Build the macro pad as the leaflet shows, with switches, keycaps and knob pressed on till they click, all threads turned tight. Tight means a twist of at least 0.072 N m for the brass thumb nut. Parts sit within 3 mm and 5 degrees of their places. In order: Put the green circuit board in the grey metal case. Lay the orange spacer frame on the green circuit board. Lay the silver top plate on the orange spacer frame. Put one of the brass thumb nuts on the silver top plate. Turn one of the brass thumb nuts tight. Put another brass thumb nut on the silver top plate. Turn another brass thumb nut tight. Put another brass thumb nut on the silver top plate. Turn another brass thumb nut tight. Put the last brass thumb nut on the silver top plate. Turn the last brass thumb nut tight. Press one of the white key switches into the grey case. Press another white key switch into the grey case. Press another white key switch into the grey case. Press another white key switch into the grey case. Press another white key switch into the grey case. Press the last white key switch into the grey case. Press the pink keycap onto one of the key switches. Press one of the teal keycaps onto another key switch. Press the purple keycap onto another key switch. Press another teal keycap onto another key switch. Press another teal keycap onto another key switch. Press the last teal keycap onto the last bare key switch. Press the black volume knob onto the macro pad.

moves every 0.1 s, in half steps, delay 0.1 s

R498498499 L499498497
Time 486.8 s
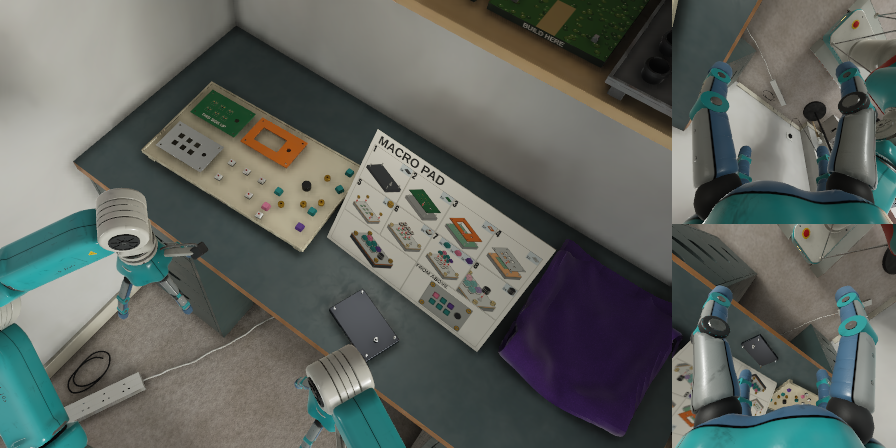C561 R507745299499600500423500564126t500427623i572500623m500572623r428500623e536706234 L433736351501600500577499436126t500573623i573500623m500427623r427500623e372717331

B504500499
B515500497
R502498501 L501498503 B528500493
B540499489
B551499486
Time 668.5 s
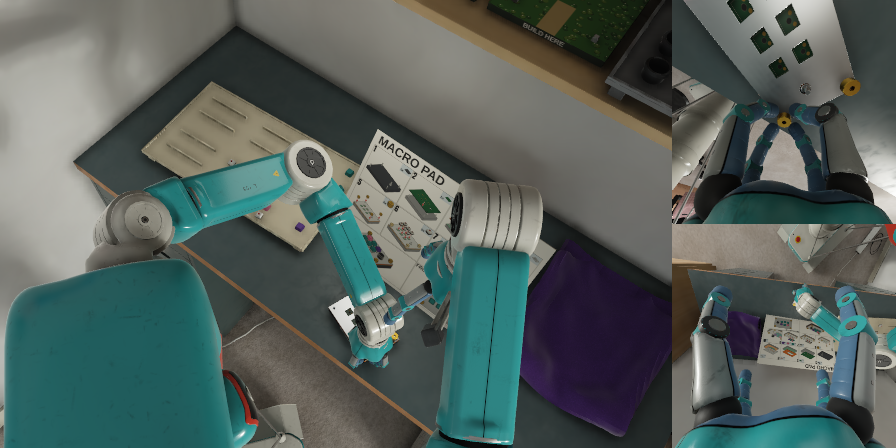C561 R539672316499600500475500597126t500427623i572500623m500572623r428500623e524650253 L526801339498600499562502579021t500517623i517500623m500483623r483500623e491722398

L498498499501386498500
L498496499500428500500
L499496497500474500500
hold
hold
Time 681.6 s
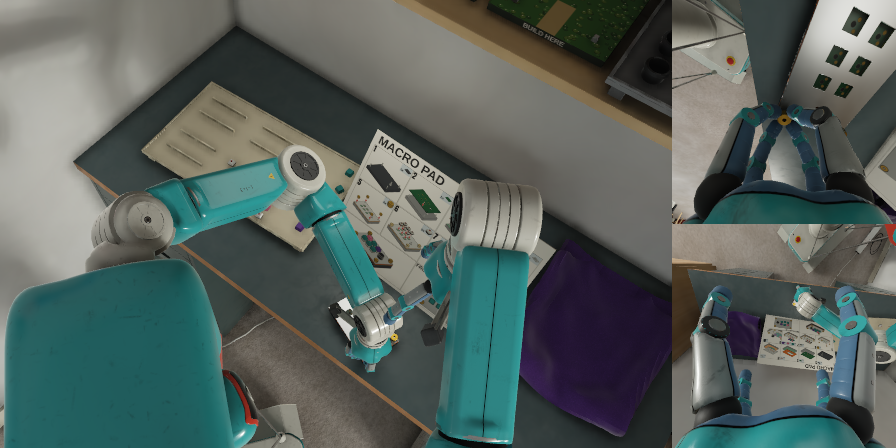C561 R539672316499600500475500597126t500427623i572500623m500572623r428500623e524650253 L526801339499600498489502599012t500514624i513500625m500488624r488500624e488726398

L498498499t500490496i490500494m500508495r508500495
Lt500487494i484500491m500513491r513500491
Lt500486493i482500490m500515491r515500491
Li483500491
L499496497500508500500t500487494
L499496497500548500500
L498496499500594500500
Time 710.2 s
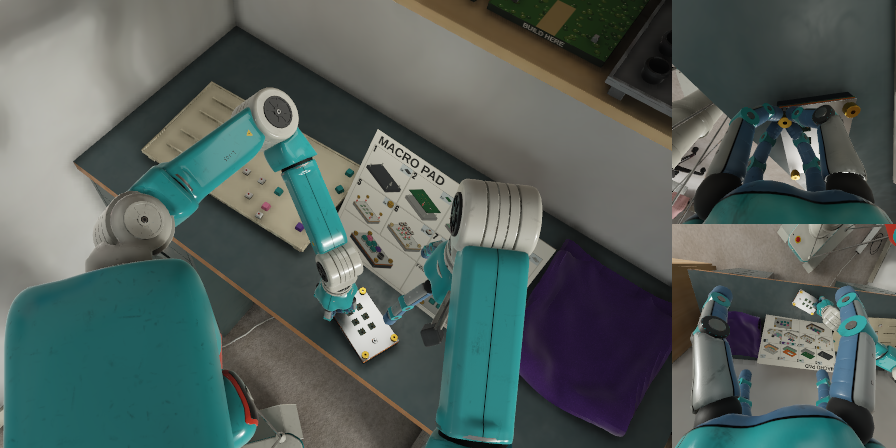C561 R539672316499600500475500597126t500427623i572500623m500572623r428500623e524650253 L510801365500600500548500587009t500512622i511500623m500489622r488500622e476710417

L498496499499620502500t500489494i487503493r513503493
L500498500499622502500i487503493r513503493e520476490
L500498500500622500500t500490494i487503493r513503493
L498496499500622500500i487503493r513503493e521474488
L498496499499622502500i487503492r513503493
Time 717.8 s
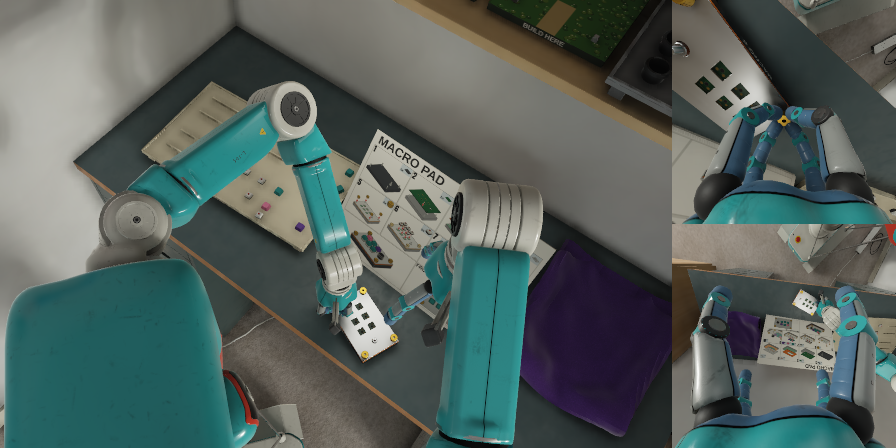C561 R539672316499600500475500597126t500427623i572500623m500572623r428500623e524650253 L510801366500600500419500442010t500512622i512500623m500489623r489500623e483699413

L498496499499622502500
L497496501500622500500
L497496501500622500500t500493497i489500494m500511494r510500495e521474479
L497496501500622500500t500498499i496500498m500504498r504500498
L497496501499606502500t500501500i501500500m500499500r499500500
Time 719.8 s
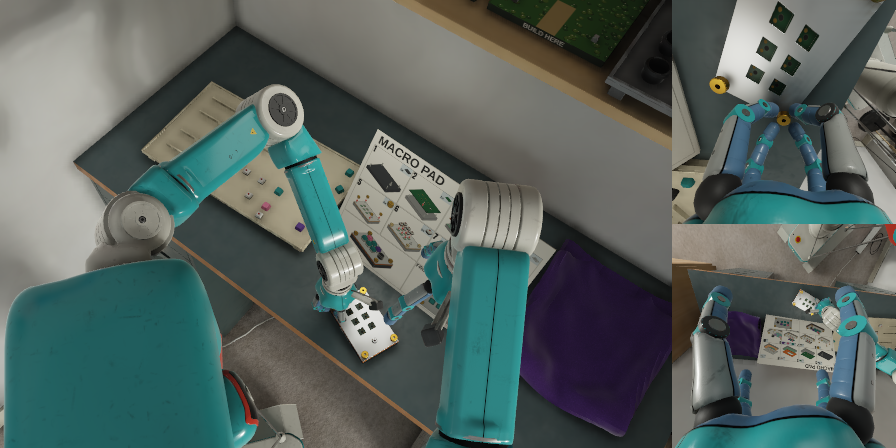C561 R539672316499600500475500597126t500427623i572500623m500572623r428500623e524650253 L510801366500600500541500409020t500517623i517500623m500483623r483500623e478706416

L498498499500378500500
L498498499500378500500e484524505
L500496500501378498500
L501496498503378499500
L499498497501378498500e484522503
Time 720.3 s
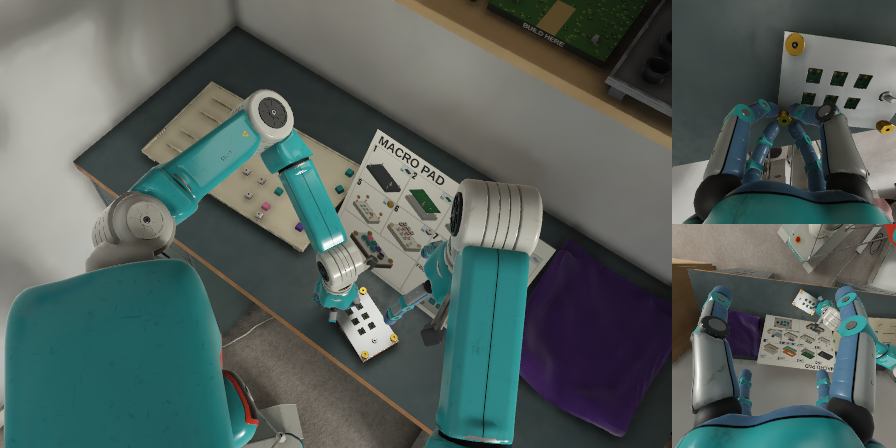C561 R539672316499600500475500597126t500427623i572500623m500572623r428500623e524650253 L510801365500600500600500498020t500517623i517500623m500483623r483500623e473712417

L498498499501378498500
L498498499500378500500
L498498499500378500500
L498498499501380498500e485524500
L498498499501380498500
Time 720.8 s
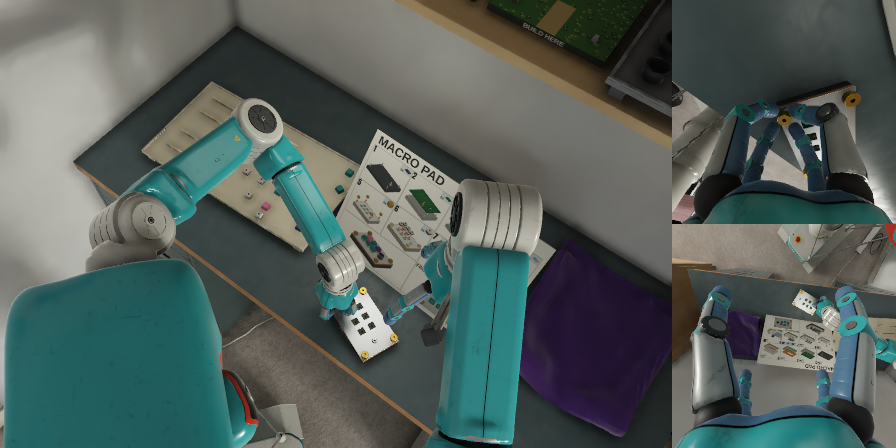C561 R539672316499600500475500597126t500427623i572500623m500572623r428500623e524650253 L510801365499600500545500589020t500517623i517500623m500483623r483500623e469719418

L499496497501386498500
L500496500500428500500
L500498500500474500500
hold
hold
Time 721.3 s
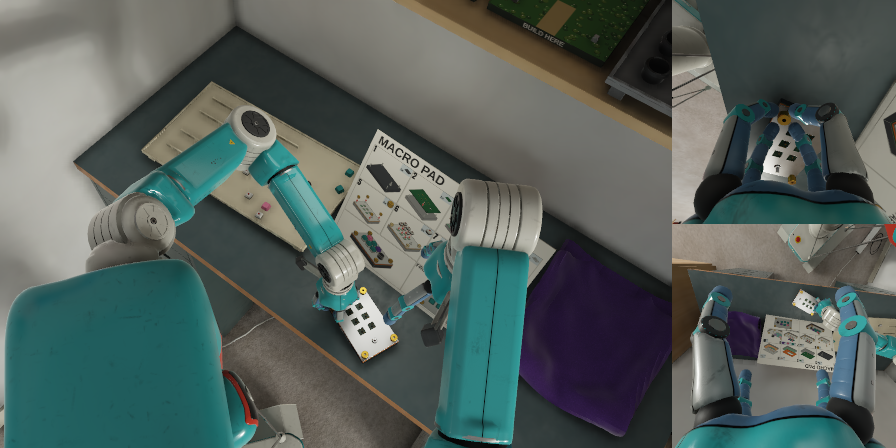C561 R539672316499600500475500597126t500427623i572500623m500572623r428500623e524650253 L510801365500600500482500598020t500517623i517500623m500483623r483500623e465724418

L498498499500500500500t500497501i495500500m500505500r504500500
Lt500496501m500506500r505500500
L500496500t500495500i494500500
Lt500494500i494500500m500506500r505500500
Lt500498499i498500499m500503499r501500499
Lt500495497i492500496m500508496r506500497
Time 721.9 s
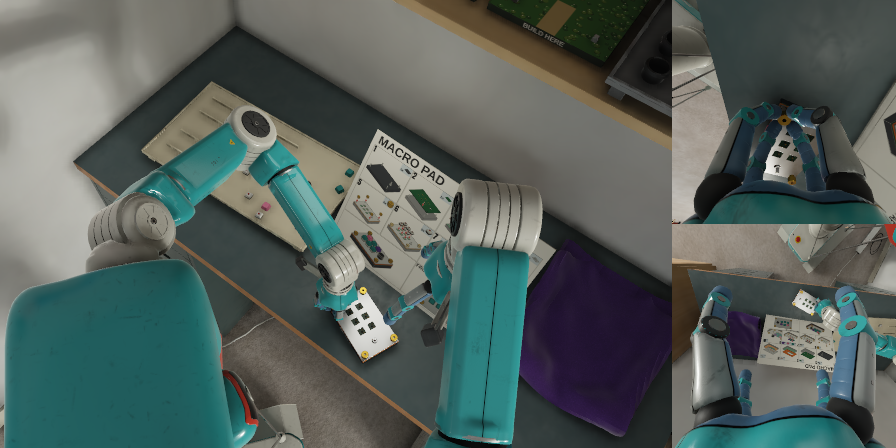C561 R539672316499600500475500597126t500427623i572500623m500572623r428500623e524650253 L510801365500600500482500598012t500513624i513500625m500488625r487500624e465724418

Lt500491494i487500492m500513492r512500493
Lt500489493i484500490m500516490r515500491
Lt500489494r514500492
Lt500491496i487500493m500513493r511500494
L500496500500508500500t500493497i489500495m500510495r509500496
L500496500500550500500
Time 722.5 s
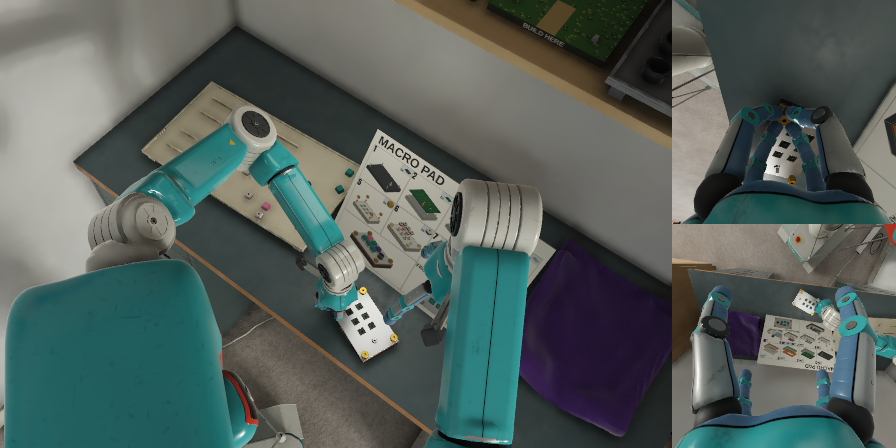C561 R539672316499600500475500597126t500427623i572500623m500572623r428500623e524650253 L510801365500600500482500598010t500512623i512500623m500489623r489500622e465724418

L499496502500594500500i489500494e516474501
L499496502500616500500t500492496i488500493m500511494r510500495
L500498500500622500500i489500494r509500495
L500498500499622502500i487500493m500513493r511500494e521472498
L500496500499622502500t500491495i486500492m500514492r512500494
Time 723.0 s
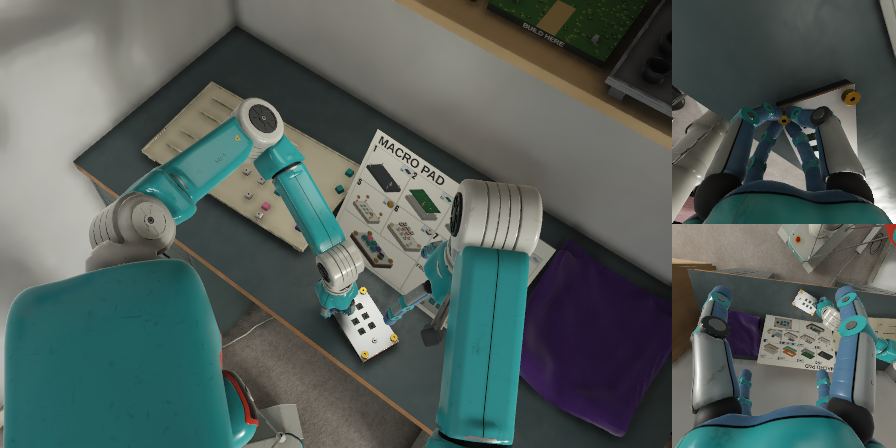C561 R539672316499600500475500597126t500427623i572500623m500572623r428500623e524650253 L510801365500600500566500575010t500512623i512500623m500489623r489500623e469719418

L500496500500622500500t500492496i487500493m500513493r510500495
L500496500500624500500t500491495i486500492m500514492r512500494
L500496500500624500500t500490495i485500492m500516491r513500493e518472497
L498498499499622502500
L498496499499620502500
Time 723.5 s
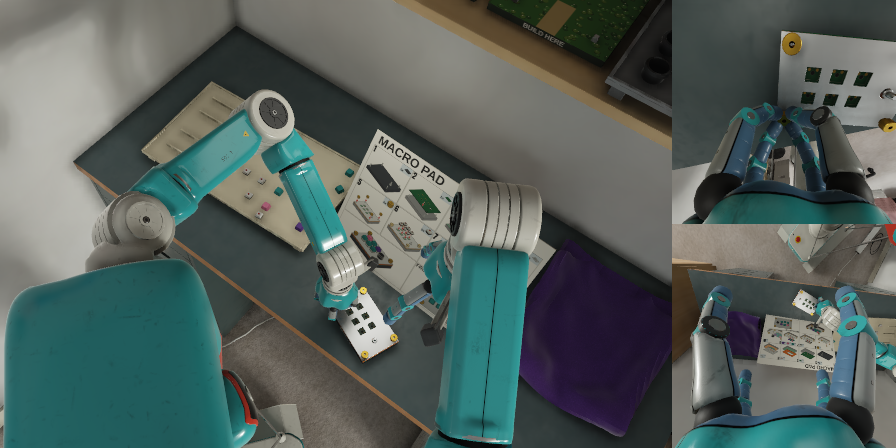C561 R539672316499600500475500597126t500427623i572500623m500572623r428500623e524650253 L510801366500600500596500472010t500512623i511500623m500489623r488500623e474712417

L498496499499622502500t500492496i487500493m500514492r511500494e519474493
L498498499498622499500t500493496i489500494m500512493r510500495
L498496499500622500500r509500495
L498496499499622502500t500492496i488500494m500513493r511500495
L498498499499622502500t500493496i489500494m500511494r509500495e520474490
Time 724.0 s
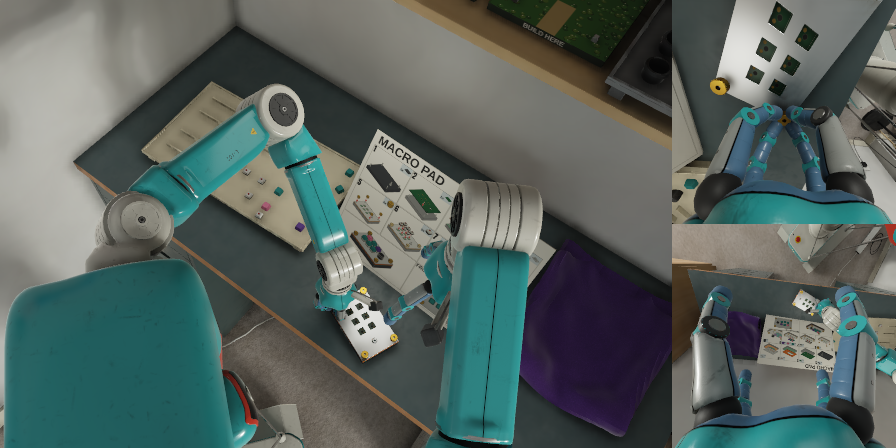C561 R539672316499600500475500597126t500427623i572500623m500572623r428500623e524650253 L510801366500600501517500401010t500512623i512500623m500489623r488500623e478706416

L498498499500622500500t500492496i488500493m500513493r511500494
L498496499500622500500t500493496i489500494m500511494r509500495
L498496499499620502500t500492496i488500494m500513493r511500495
L498496499499622502500t500493496i489500494m500511494r509500495e522472484
L498496499500622500500
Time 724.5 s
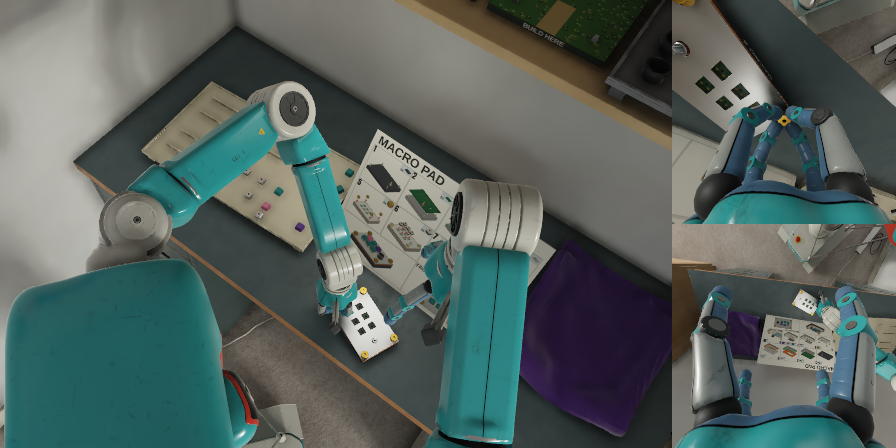C561 R539672316499600500475500597126t500427623i572500623m500572623r428500623e524650253 L510801366500600500419500442010t500512623i512500623m500489623r488500623e483699413

L498498499500622500500
L497496501499622502500
L497496501499622502500t500495498i492500496m500509496r507500497e524472476
L497498501500622500500t500498499i497500499m500503499r502500499
L497496501500604500500t500501500i501500500m500499500r499500500
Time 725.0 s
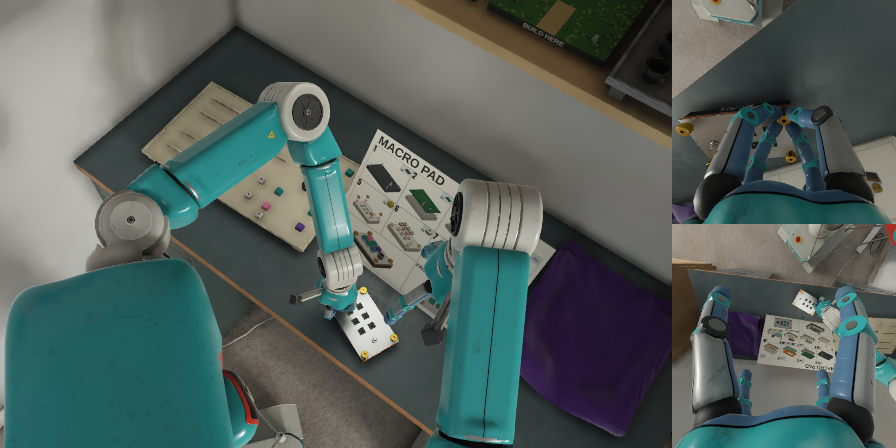C561 R539672316499600500475500597126t500427623i572500623m500572623r428500623e524650253 L510801366500600499412500548010t500512623i512500623m500488623r488500623e489692408

L498496499500522500500t500502500i502500500m500498500r498500500
L498498499502432501500t500503500i503500500m500497500r497500500
L498498499501388498500t500503500r497500500
L498498499501380498500i502500500e479526521
L498496499500378500500i502500500m500497499
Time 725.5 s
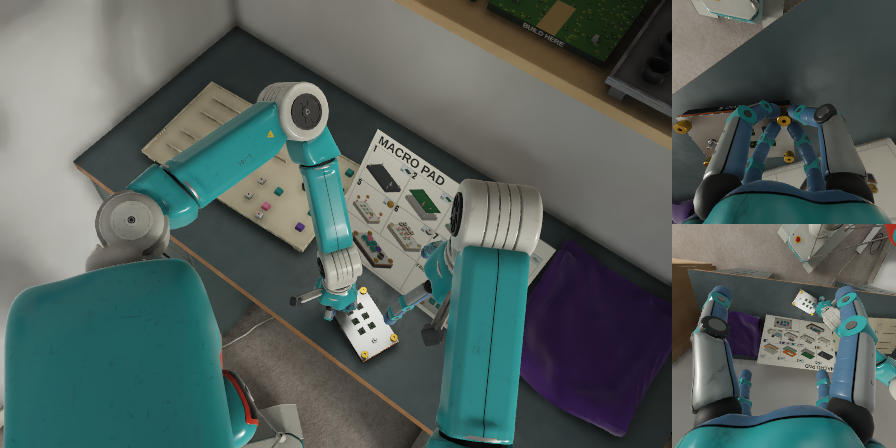C561 R539672316499600500475500597126t500427623i572500623m500572623r428500623e524650253 L510801366500600500403500525017t500516623i515500623m500485624r485500623e488693409

L500496500500378500500t500501500r499500500
L500498500501378498500r499500500e483524514
L498498499501378498500m500499500
L499498497501378498500
L500496500501378498500
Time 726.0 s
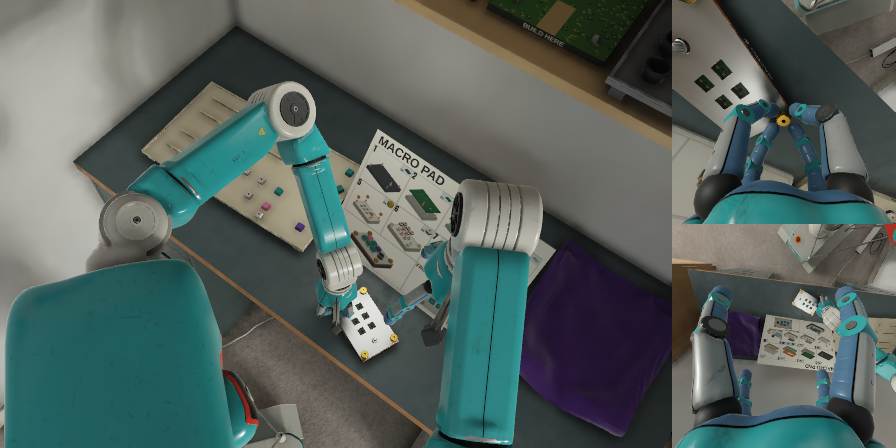C561 R539672316499600500475500597126t500427623i572500623m500572623r428500623e524650253 L510801366500600500436500423021t500517623i517500623m500483623r483500623e483699413

L498498499500378500500e484520510
L498498499500378500500
L500498500501380498500
L498498499501378498500
L498496499501378498500
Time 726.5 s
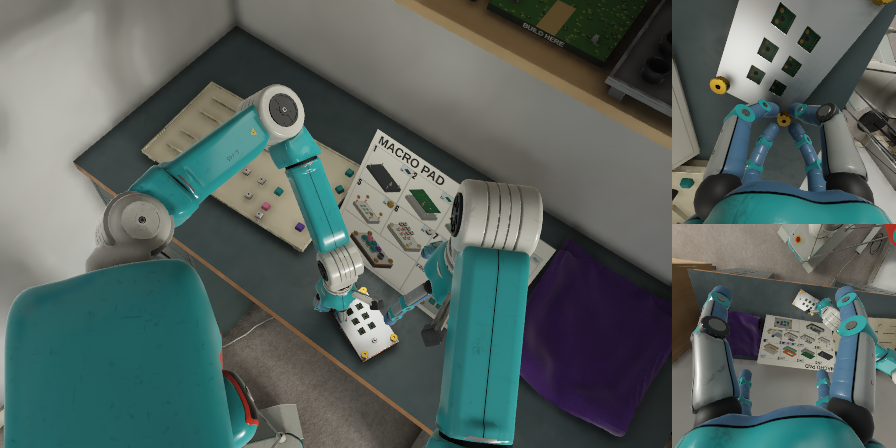C561 R539672316499600500475500597126t500427623i572500623m500572623r428500623e524650253 L510801366500600500541500409021t500517623i517500623m500483623r483500623e478706416

L498496499501378498500e486520504
L498498499500380500500
L498498499500380500500
L500498500501378498500
L500498500501378498500e487522502
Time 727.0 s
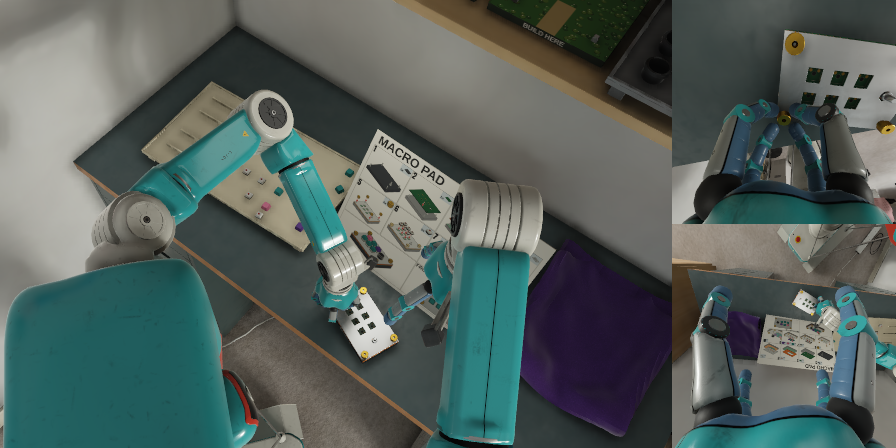C561 R539672316499600500475500597126t500427623i572500623m500572623r428500623e524650253 L510801366500600500600500497021t500517623i517500623m500483623r483500623e473712417

L499498497500378500500
L499496497500378500500
L498498499501380498500
L498498499503380499500
L498498499500378500500e486524498
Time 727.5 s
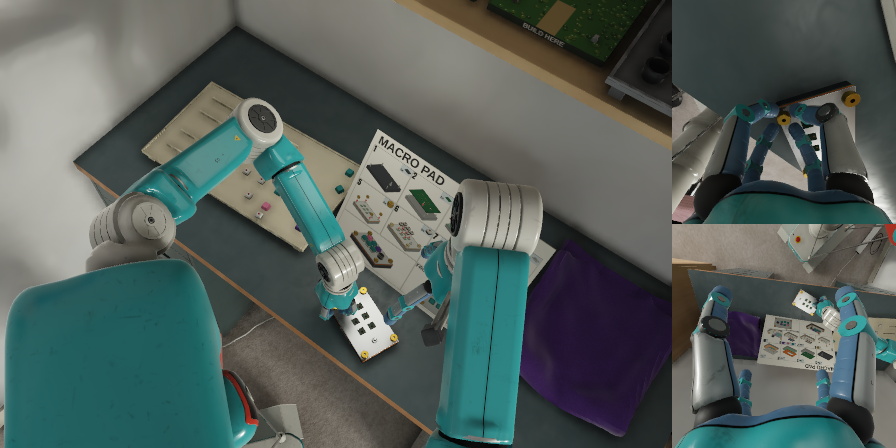C561 R539672316499600500475500597126t500427623i572500623m500572623r428500623e524650253 L510801366500600500546500589021t500517623i517500623m500483623r483500623e469719418

L500498500500386500500
L500498500500428500500
L498496499501472498500
L498496499
hold
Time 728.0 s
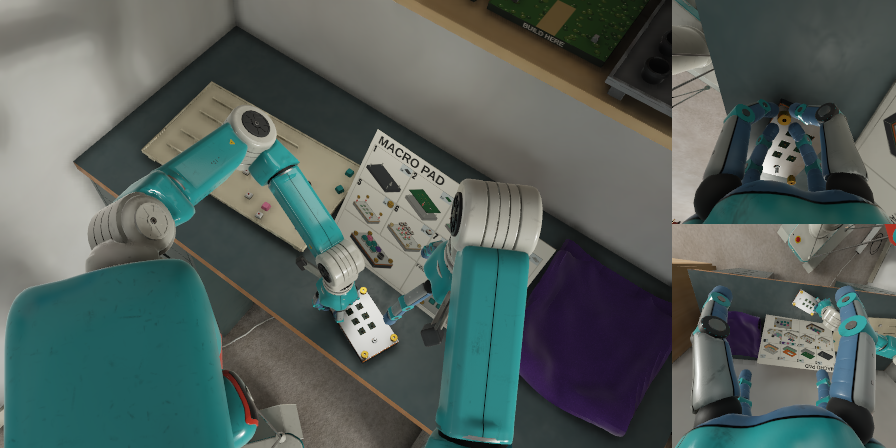C561 R539672316499600500475500597126t500427623i572500623m500572623r428500623e524650253 L510801365500600500481500598021t500517623i517500623m500483623r483500623e465724418

Lt500496500i495500500m500504500r504500500
Lt500495500
Lt500495500i494500500m500505500r504500500
Lt500495500i494500499m500505500r505500500
Lt500500499i499500499m500505500r505500500
Lt500501499m500503500r500500499
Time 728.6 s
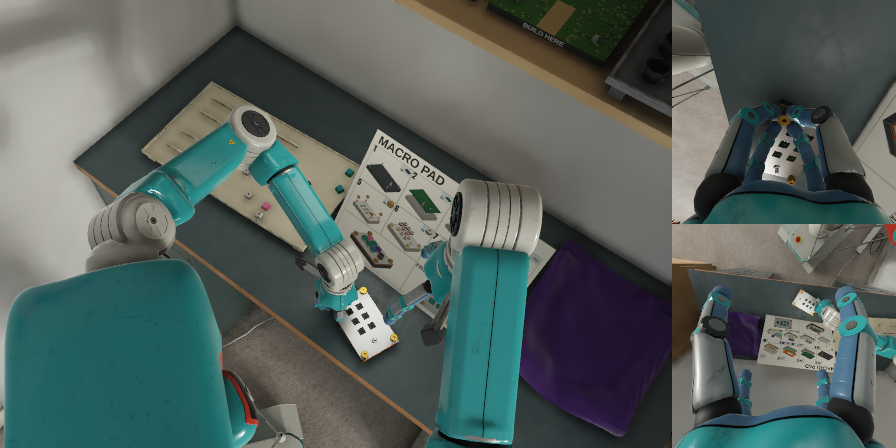C561 R539672316499600500475500597126t500427623i572500623m500572623r428500623e524650253 L510801366500600500481500598012t500513624i512500624m500487624r487500624e465724418

Lt500495497i492500496m500506496r506500496
Lt500490496i486500494m500510494r510500494
hold
Lr510500495
L501498498500508500500
L501498498499550502500
L501498498499596502500
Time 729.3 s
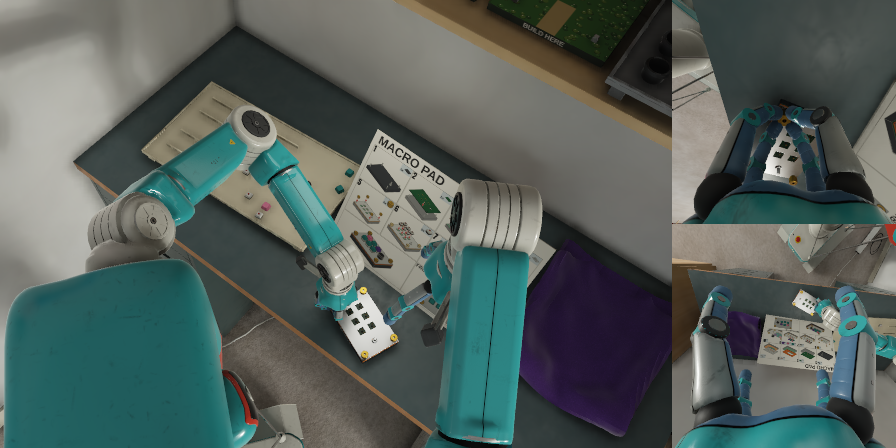C561 R539672316499600500475500597126t500427623i572500623m500572623r428500623e524650253 L510801365500600500488500599010t500512623i511500624m500489623r488500623e466724418

L500498500500618500500t500491495i486500492m500511494r511500494e519474500
L500498500498622499500t500490495i485501492m500512493r513501494
L500498500500622500500t500489494i483501490m500514492r514501493
L501496498500622500500r514501493e521470498
L499498497499622502500r514501492
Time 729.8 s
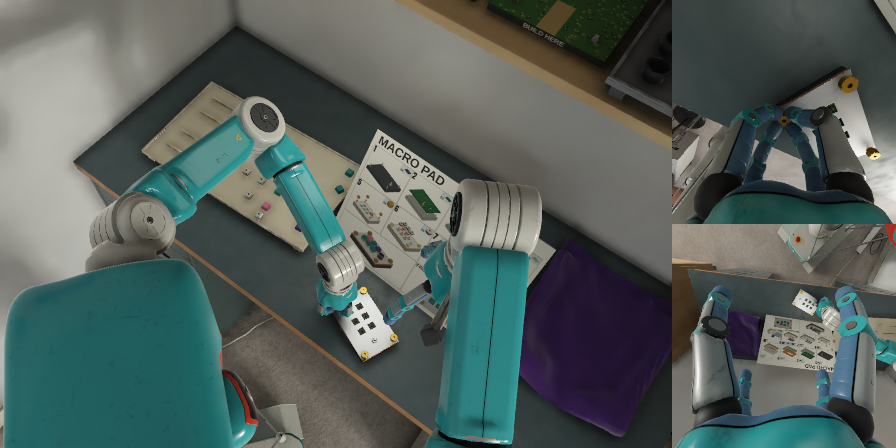C561 R539672316499600500475500597126t500427623i572500623m500572623r428500623e524650253 L510801366500600500581500558010t500512623i511500624m500489623r489500623e470718418

L498498499499622502500t500491495i485501492m500513493r512501493
L498496499499622502500t500490495i484501491m500514492r514501493
L498498499500622500500t500491495i486501492m500512493r511501494e518474495
L498498499498622499500t500492496i487501493m500511494r510501495
L498498499499622502500i488501494m500510495r510501495
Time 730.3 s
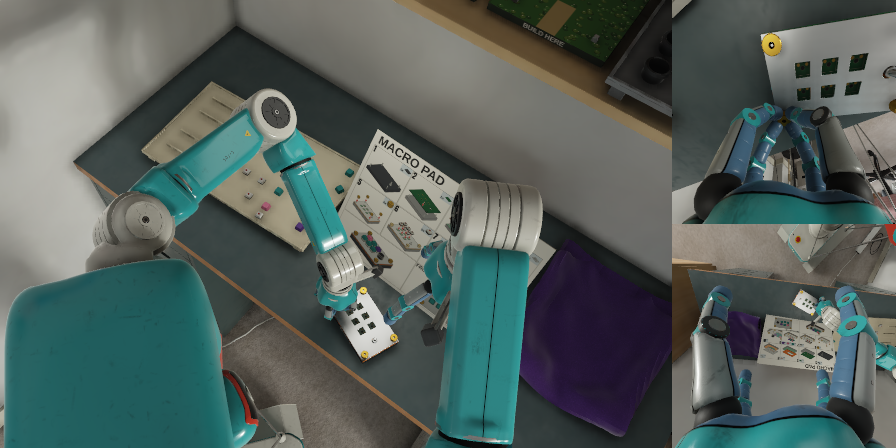C561 R539672316499600500475500597126t500427623i572500623m500572623r428500623e524650253 L510801366500600500582500442010t500512623i511500624m500488623r488500623e476709417

L498498499499622502500i486501493m500512494r511501494
L498498499499622502500i488501494m500510495r510501495e519474491
L498498499500622500500i487501493m500511494r510501495
L498498499500622500500t500491496i485501492m500513493r512501494
L498498499499622502500t500493496i488501493m500510494r510501495
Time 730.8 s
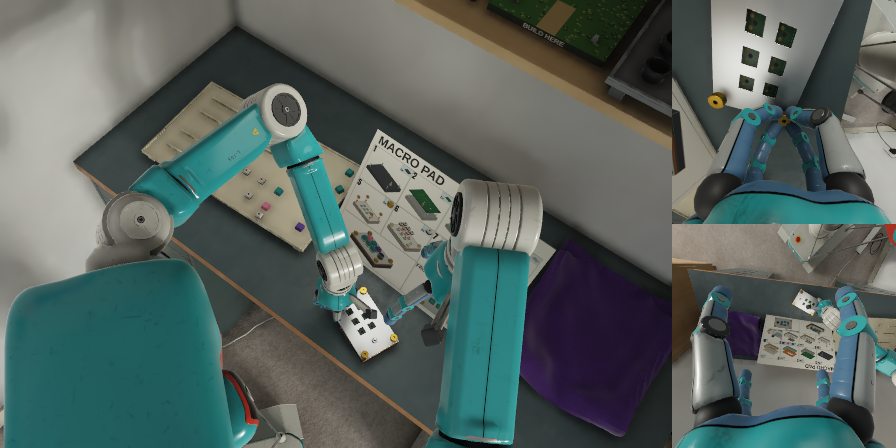C561 R539672316499600500475500597126t500427623i572500623m500572623r428500623e524650253 L510801366501600500494500400010t500512623i511500624m500488623r488500623e479704415

L498498499499620502500t500492496i486501493m500512494r511501494e521476486
L498498499500622500500i487501493m500511494r510501494
L498498499500624500500i487501493r511501494
L498498499499622502500t500493497i488501494m500510495r510501495e522476482
L497498501499620502500t500492496i486501493m500512494r511501495
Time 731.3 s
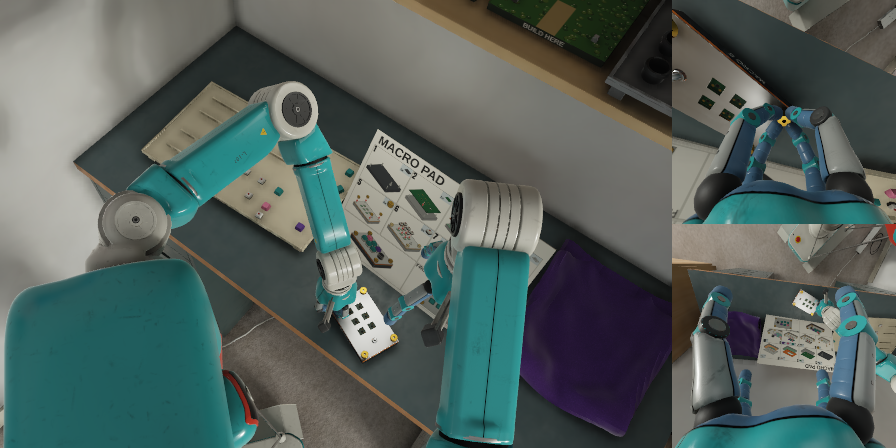C561 R539672316499600500475500597126t500427623i572500623m500572623r428500623e524650253 L510801366500600500404500472010t500512623i511500624m500488623r488500623e485697411

L497498501500622500500t500493497i488501494m500510495r510501496
L498498499500622500500t500494497i491501495m500508496r508501496
L498498499500622500500t500498499i497500499m500503499r503500499e528472471
L497498501500606500500t500501500i501500500m500499500r499500500
L497498501502522501500t500502500i502500500m500498500r498500500
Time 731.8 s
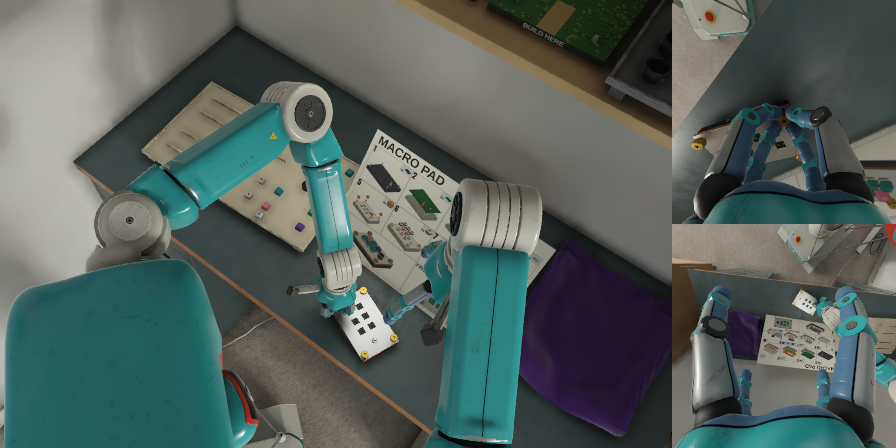C561 R539672316499600500475500597126t500427623i572500623m500572623r428500623e524650254 L510801366500600499430501572012t500512623i512500624m500487623r487500623e491690406

L498498499502432501500t500503500i503500500m500497500r497500500
L498498499500388500500t500504500i504500500m500497500r496500500
L500498500501378498500
L500496500501378498500r499500500
L500496500501378498500i502500500e480524517
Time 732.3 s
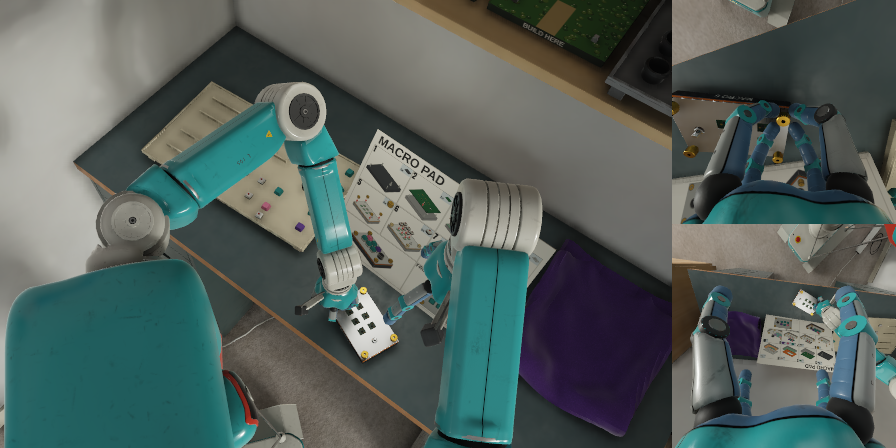C561 R539672316499600500475500597126t500427623i572500623m500572623r428500623e524650254 L510801366500600500400500502019t500517623i516500624m500484623r483500623e487694409

L500498500501378498500m500499500
L501498498501378498500r499500500
L498498499501378498500r499500500e481526513
L498496499501380498500i500500499
L498498499501380498500
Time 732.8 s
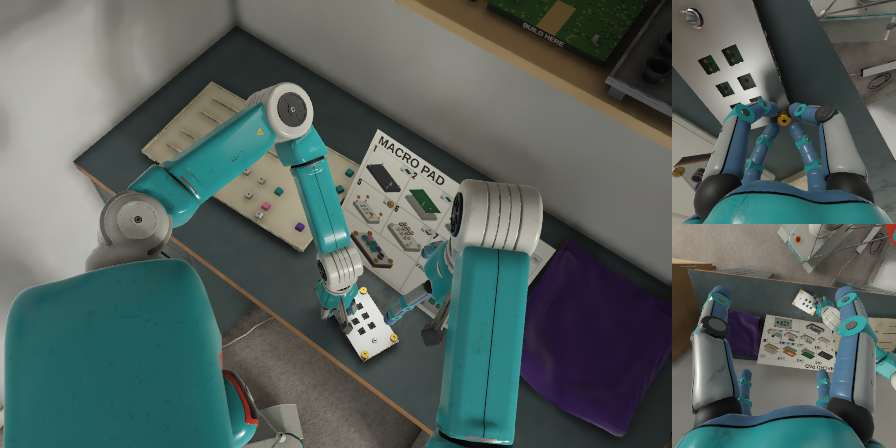C561 R539672316499600500475500597126t500427623i572500623m500572623r428500623e524650253 L510801366500600501455501411021t500517623i518500624m500483623r483500623e482701414

L498498499501380498500e482522511
L498498499501378498500
L501496498499378497500
L500496500501378498500e486520506
L498498499500380500500
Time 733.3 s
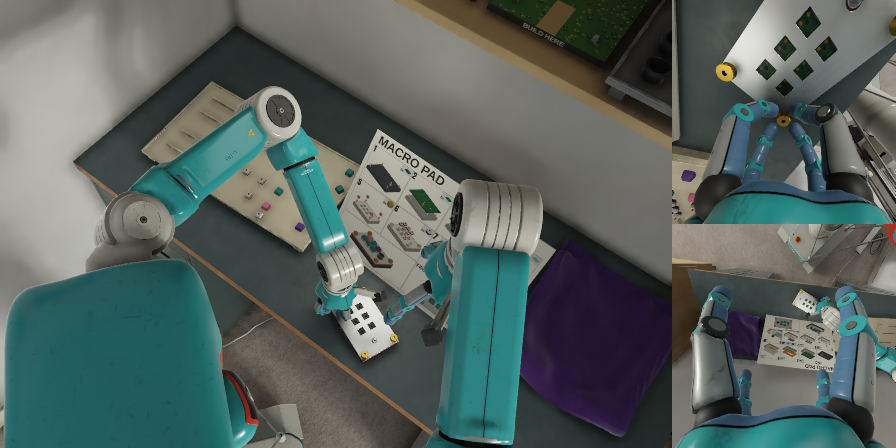C561 R539672316499600500475500597126t500427623i572500623m500572623r428500623e524650253 L511801366500600500561500420021t500517623i517500623m500483623r483500623e477708416

L499498497500380500500
L498498499501378498500
L497498501501378498500e484522503
L498498499501378498500
L501496498501378498500
